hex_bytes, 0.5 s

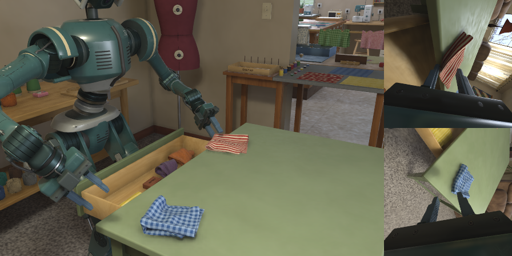R -232 451 752, 56 78 29, 68 -63 39, 43. L 92 539 1357, 46 53 -71, 30 -85 -44, 40. Base. Camera 1362, -1 35 94, 100 2 0

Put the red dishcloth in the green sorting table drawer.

8008008008008008009AC8077FA7FB800800800FEE800800800
